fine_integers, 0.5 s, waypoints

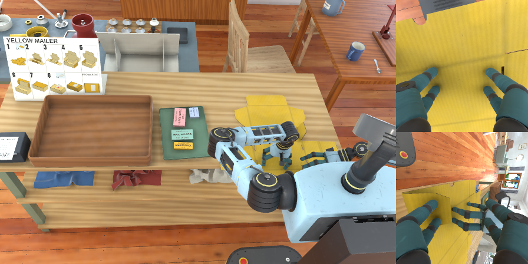R 331 -73 82, 1 85 -53, 1 53 85, 79, tips 19 -48 131, 19 47 131, -19 47 131, -19 -47 131. L 402 38 17, 0 0 -100, 21 98 0, 80, tips 19 47 131, 19 -48 131, -19 -49 131, -19 48 131. Base. Camera -372 525 1275, 60 -10 -79, -7 -99 7
33143,-7321,8157,149,27496,15177,7943,1856,-4821,13126,1857,4743,13142,-1857,4740,13142,-1857,-4734,13110,40199,3760,1668,3329,31224,15,7962,1858,4742,13096,1857,-4840,13095,-1857,-4867,13108,-1857,4786,13112,0,0,0

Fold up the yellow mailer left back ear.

37981,-14773,9005,99,29724,10405,7997,1857,-4845,13124,1857,4775,13139,-1857,4772,13140,-1857,-4744,13121,44347,12368,6148,2916,31281,-1174,7911,1858,4785,13098,1857,-4744,13141,-1857,-4794,13150,-1857,4745,13119,-5,0,0
